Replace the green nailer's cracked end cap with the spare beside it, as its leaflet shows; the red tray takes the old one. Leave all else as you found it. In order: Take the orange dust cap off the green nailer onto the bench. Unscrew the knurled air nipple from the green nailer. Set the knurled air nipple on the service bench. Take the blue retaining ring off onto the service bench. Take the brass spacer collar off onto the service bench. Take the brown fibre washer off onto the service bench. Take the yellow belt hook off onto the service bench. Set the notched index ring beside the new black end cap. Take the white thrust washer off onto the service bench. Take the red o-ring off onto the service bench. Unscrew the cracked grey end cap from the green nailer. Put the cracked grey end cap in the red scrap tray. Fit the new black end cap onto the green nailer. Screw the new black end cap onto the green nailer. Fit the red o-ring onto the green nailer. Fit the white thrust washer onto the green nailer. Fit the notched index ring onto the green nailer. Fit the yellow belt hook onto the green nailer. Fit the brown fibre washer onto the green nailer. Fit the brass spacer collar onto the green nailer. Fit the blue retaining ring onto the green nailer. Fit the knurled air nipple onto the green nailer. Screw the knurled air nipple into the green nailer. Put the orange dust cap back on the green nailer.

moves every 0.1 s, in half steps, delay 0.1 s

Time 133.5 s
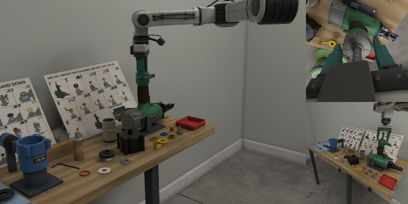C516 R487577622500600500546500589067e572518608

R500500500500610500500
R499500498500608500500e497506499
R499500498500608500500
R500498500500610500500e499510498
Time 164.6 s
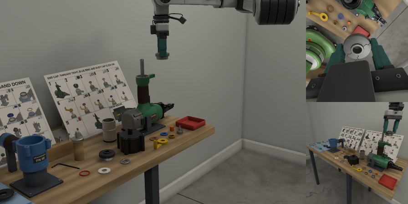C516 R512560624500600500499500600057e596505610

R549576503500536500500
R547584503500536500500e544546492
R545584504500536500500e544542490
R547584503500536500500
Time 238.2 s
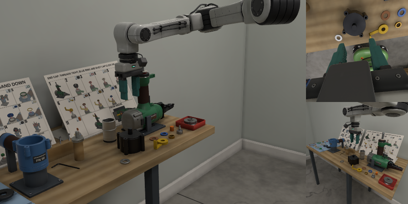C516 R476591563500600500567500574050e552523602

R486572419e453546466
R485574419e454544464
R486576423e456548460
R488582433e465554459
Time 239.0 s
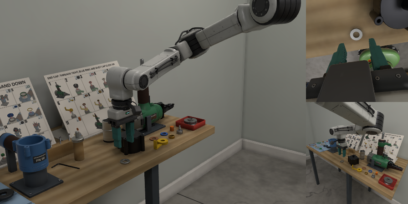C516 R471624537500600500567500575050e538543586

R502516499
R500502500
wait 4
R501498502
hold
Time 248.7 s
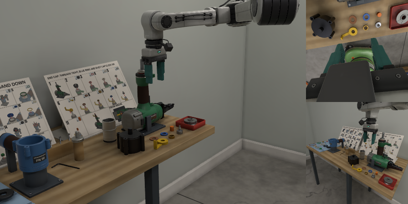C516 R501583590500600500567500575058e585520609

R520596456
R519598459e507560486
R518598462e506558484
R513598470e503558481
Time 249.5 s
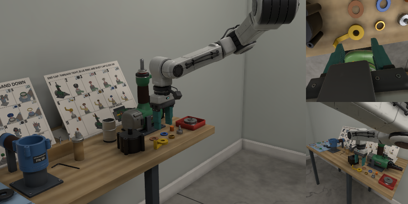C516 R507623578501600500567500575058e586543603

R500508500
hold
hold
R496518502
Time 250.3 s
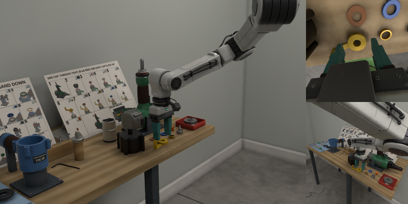C516 R506633578501600500567500575058e584548600

R500522500
hold
hold
R500500500
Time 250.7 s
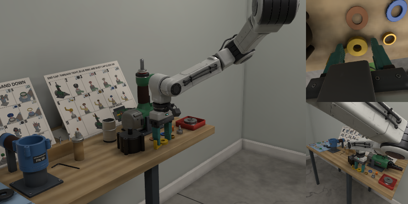C516 R506636578500600500567500575058e584550599

R500500500500500500460
R500500500500500500460
R500498500500500500460
R500498500500500500460
R500500500500500500460
R500500500500500500490
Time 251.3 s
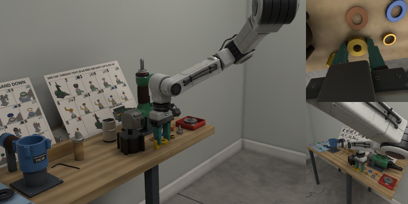C516 R506636578500600500567500575042e584550599

R500486500500500500490e501488506
R500462500500500500490e503476512
R498436505e505464517
R495414513500502500500e505454522
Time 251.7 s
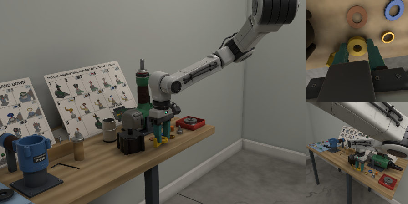C516 R506631578500600500567500575042e585546601

R491400519500506500500e501446523
R487396525500508500500e501444522
R486398532500508500500e500444520
R485400535499508498500e497442519
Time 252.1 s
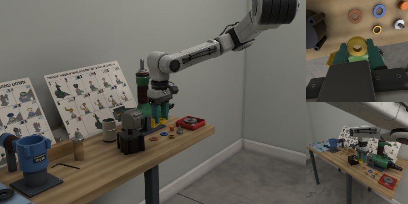C516 R504610583500600500570500572042e585534606

R485400535499508498500e494442516
R485400535500508500500e495442513
R486400537500508500500e494440511
R486400537500508500500e493440509
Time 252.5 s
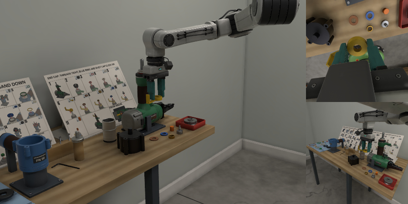C516 R500589591500600500574500567042e584521609

R483402536500508500500e490444507
R482402538500508500500e489442505
R478408549500510500500e484442503
R473420564500510500500
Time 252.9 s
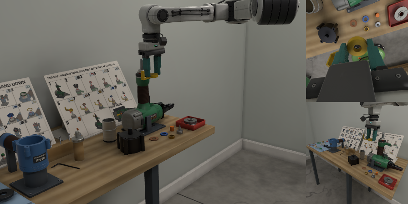C516 R497568599500600500578500563042e582509610

R469438575500510500500
R465458581500510500500
R467480575500508500500
R474494561500506500500e472490495
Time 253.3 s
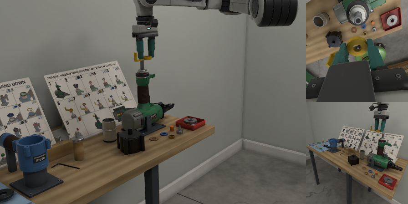C516 R490556615500600499582500557042e574504609

R486500539
R495502518
R499502503503500501500
hold
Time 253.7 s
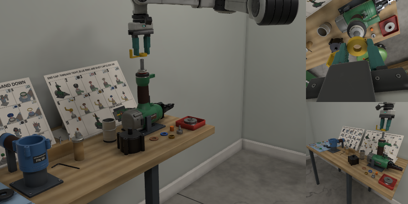C516 R487556622500600499584500555042e572503609

hold
R500512500
R498522501
R497528499
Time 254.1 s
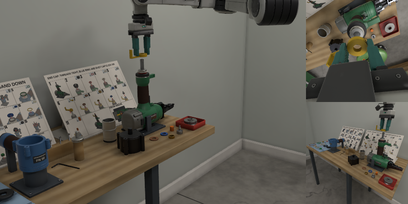C516 R487558622500600500584500555042e572505609

R499528498
R502538499
R502546499
R500540500
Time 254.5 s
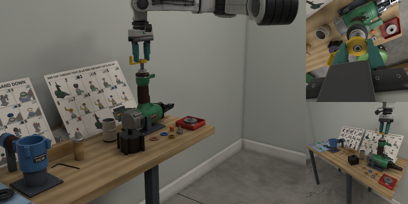C516 R487565622500600500584500555042e572510609

R500528500
R500512500
hold
hold
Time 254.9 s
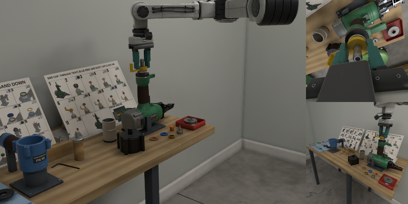C516 R487570622500600500584500555042e572512609

R500500500500500500516
hold
hold
hold
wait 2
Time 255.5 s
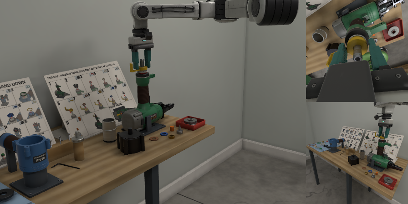C516 R487570622500600500584500555057e572512609

hold
hold
R502486499
R502460499500496500500e503474501
R502438495500494500500e501458502
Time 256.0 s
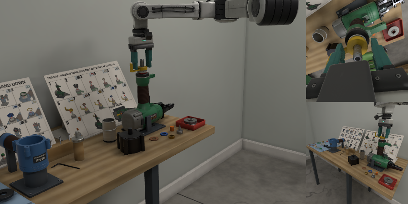C516 R487568622500600500583500555058e572510609

R504430485500494500500
R511446465500494500500
R519472439500492500500
R524508424500492500494e526506504
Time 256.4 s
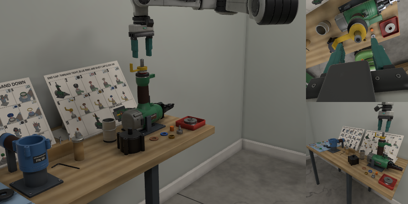C516 R489556617500600501581500559058e575504610

R526542419499490498500e526520504
R523572427497490499500
R517592444498490501504
R512602462500490500500e507558497
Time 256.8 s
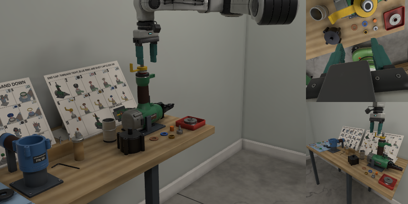C516 R494567601500600500576500565052e580512610

R509606470500490500500e507556495
R508608473500492500500e503560492
R508608474500492500500e504564489
R507608475500492500500e501562487
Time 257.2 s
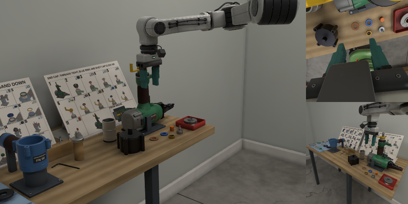C516 R496590595500600500572500570052e580525608

R507608477500490500500e500560485
R506606480500492500500e499558483
R504604485501496502500e498558481
R502592490501498502500e496550482
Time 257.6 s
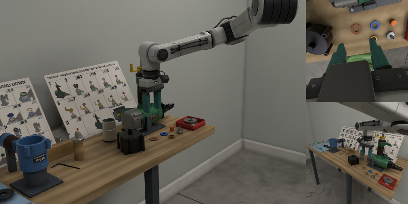C516 R497613590500600500567500574052e579537605

R502570495e494536485
R502542499
hold
R500502500
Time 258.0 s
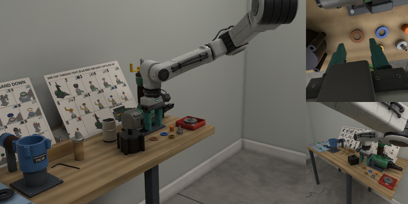C516 R497626589500600500567500574052e579543602

hold
hold
R500516500
R502536499
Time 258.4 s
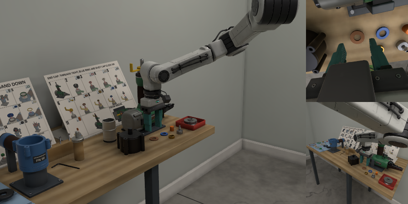C516 R497627589500600500567500574052e578543602

R502544499
R500540500
R500530500
R502520499
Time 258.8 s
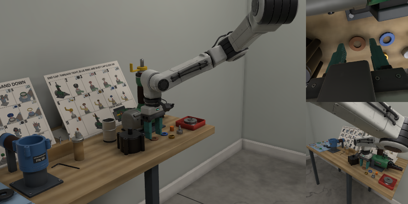C516 R497636589500600500567500574052e578548600

R500510500
R500506500
hold
hold
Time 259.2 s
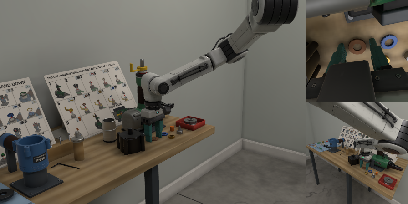C516 R497638589500600500567500574052e577549599

R500498500500500500460
R500498500500500500460
R500498500500500500460
hold
R500500500500500500460
R500500500500500500462
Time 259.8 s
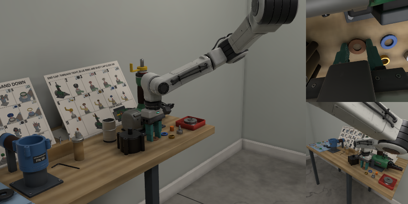C516 R497638589500600500567500574037e577549599

R500496500
R500476500
R500452500e505470515
R500426504e505456522
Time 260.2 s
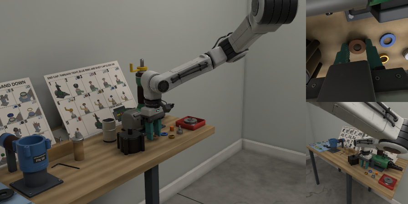C516 R497633589500600500567500574037e578546601

R497410508e506450524
R497400512e505448522
R496398515e504446520
R495398518e502442519
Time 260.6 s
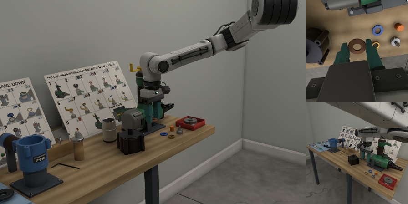C516 R497612592500600500567500574037e580535605

R493400518e501440517
R494400520e500440515
R494400520e501442513
R494400520e498444510
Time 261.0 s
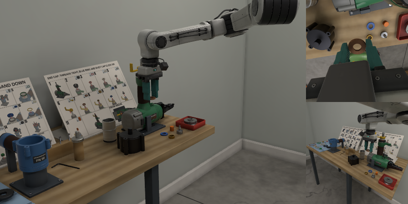C516 R495591596500600500567500574037e580523609

R494398520e497442508
R493400523e496440506
R491404530e493444503
R486412543e487450501
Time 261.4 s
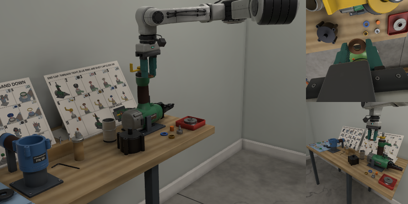C516 R494569601500600500567500574037e579510610

R482424558
R477448573
R475468578
R480488565e474486496
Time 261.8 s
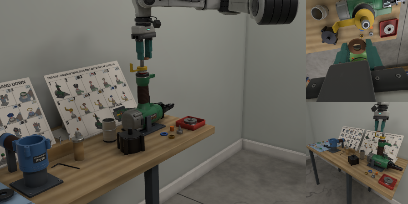C516 R489557616500600499567500574037e575504609

R486496548
R494500527
hold
hold
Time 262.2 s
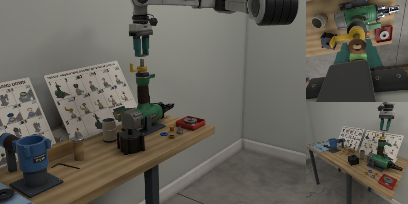C516 R487557622500600500567500574037e572503609

R499500498
R499502498
R499510498
R500520500
R500524500
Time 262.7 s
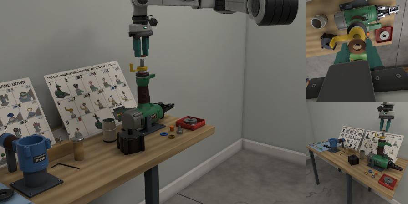C516 R487559622500600500567500574037e572504609

R500524500
R500528500
R500532500
R500528500
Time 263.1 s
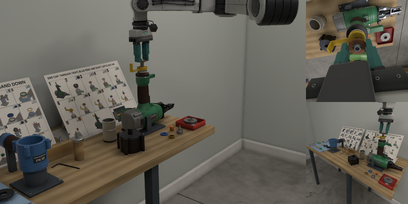C516 R487565622500600500567500574037e572508609

R500520500
R502510499
R501504497
hold
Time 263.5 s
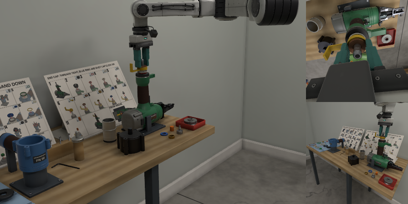C516 R487568622500600500567500574037e572510609

hold
R500502500500500500515
hold
hold
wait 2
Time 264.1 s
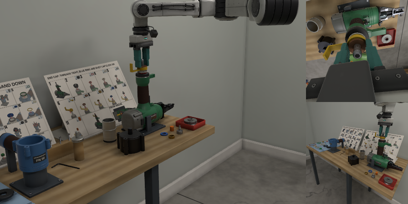C516 R487568622500600500567500574043e572510609

hold
hold
hold
R500484500
R500458500e498472501
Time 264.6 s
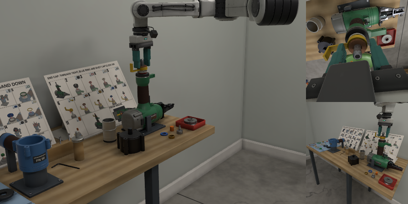C516 R487568622500600500567500574052e572510609

R506440493
R515438485
R531458467
R549484448e551490506
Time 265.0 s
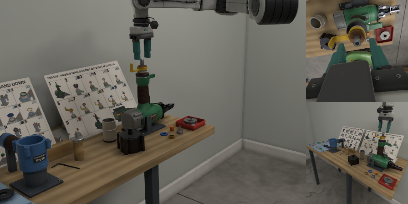C516 R489557620500600500567500574052e576503610

R559516435500500500488e561506506
R561548434e559522505
R553574442
R542592456
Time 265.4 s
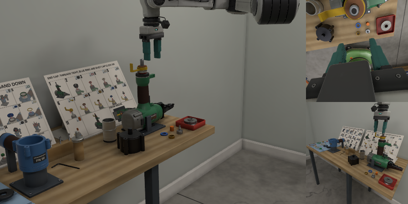C516 R501563607500600501567499574052e589508610

R532600464
R528604468e525562493
R527604471e520558491
R527604471e521560489
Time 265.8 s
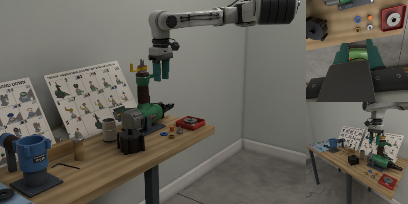C516 R508584599500600500567500574040e594521609

R527604473e518562486
R526606474e514562483
R521606478e511564480
R516604482e506560480
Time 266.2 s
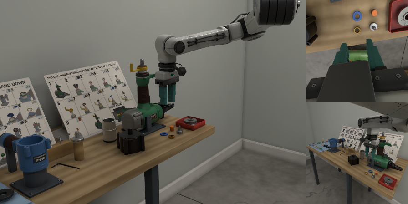C516 R514607593500600500567500574040e597535606

R510590489
R507568495
R504542498
R502518499
